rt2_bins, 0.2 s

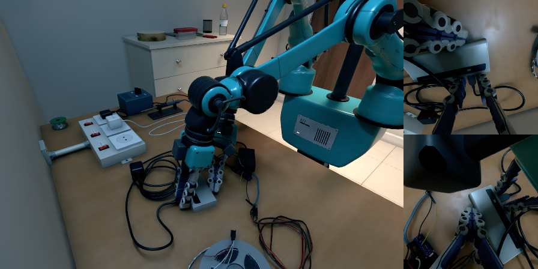R 711 33 23, 43 37 -83, 65 -76 0, 0. L 799 16 25, 24 -5 -97, 25 97 1, 25. Camera 989 329 429, -52 -67 -53, -79 61 1

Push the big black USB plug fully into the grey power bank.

0 128 128 128 128 128 128 255 130 128 128 128 128 128 199
